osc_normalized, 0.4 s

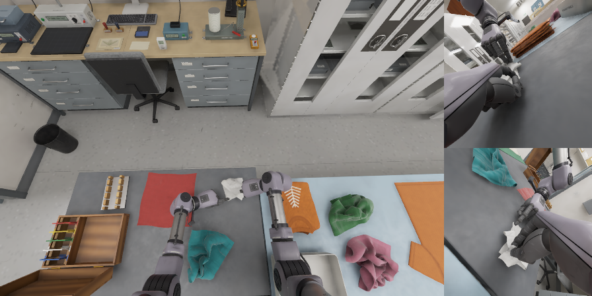R 375 -134 846, 19 9 -98, -24 97 4, 0, tips 15 35 125, 21 50 125, 5 48 125, -12 43 56, -28 40 51. L 339 20 787, 11 -35 -93, -28 89 -37, 0, tips 33 -78 94, 26 -110 121, 5 -40 64, -11 -37 59, -27 -37 55. Base. Camera 220 -2 1737, 41 -1 -91, -3 -100 0

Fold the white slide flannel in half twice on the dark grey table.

[-0.006, 0.057, -0.065, 0.000, 0.000, 0.000, 1.00, 0.000, 0.000, 0.000, 0.000, 0.000, 0.000, 0.000, 0.000, 0.000, 0.000, 0.000, 0.000, 0.000, 0.000, 0.000, 0.000, 0.000, 0.000, 0.000, 0.000, 0.000, 1.00, 0.000, 0.000, 0.000, 0.000, 0.000, 0.000, 0.000, 0.000, 0.000, 0.000, 0.000, 0.000, 0.000, 0.000, 0.000, 0.000, 0.000, 0.000]
